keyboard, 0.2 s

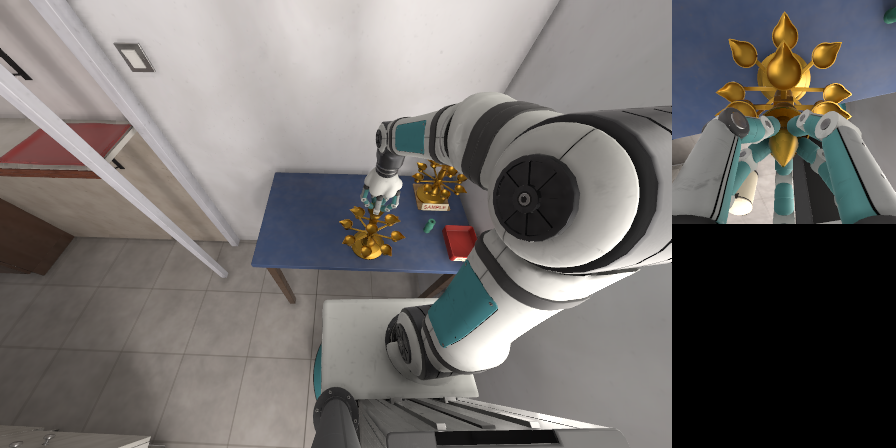R 136 572 451, 0 100 0, 35 0 -94, 23, tips 0 -20 146, 18 -6 147, 11 16 146, -11 15 147, -19 -6 147. Base. Camera 846, 0 83 55, 100 0 0

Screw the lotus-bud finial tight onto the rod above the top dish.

> z4 thumb 0 -3 1 index 4 -1 1 middle 3 3 1 ring -3 4 1 little -5 -1 1
